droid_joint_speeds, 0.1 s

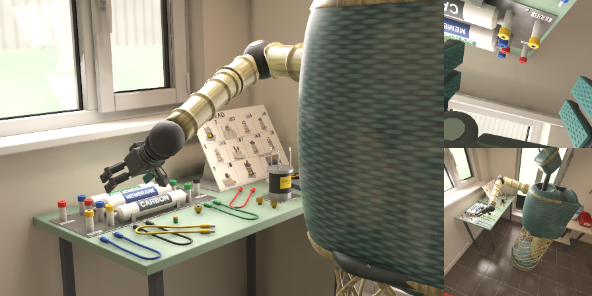R joints 94 33 67 122 29 90 115, 742 -73 952, 79 -21 -58, 26 97 0, 112. Torso joints 690. Base. Camera -200 1024 1316, 49 -85 -19, -87 -50 -2

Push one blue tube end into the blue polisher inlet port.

[-0.14, -0.04, -0.10, -0.08, -0.16, -0.03, 0.09, 0.36, 0.001, 0.000, 0.000, 0.00]
